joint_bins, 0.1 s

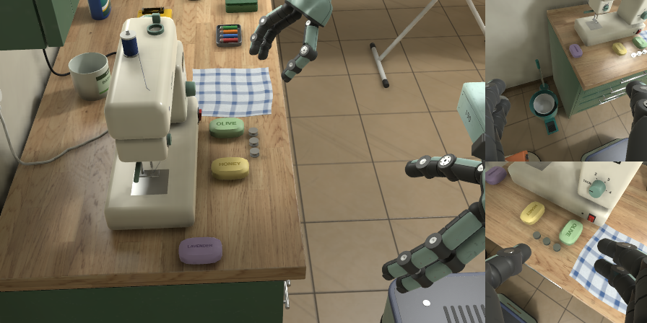R joints 7 14 -1 123 42 13 1, 621 -236 162, 58 34 -74, 49 -87 -1, 87, tips 0 -58 177, 15 51 178, -15 51 178. L joints -7 -20 -25 133 12 29 24, 477 342 284, 69 -29 -66, -31 -95 9, 152, tips 0 92 177, 15 -91 178, -15 -91 178. Torso joints 539. Camera 703 875 891, 0 -73 -68, -100 3 -3

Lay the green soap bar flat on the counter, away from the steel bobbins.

114 133 118 126 128 119 142 128 128 130 128 128 128 128 128 128 128 128 128 128 128 128 128 128 255 128 128 128 128 128 128 128 128 128 128
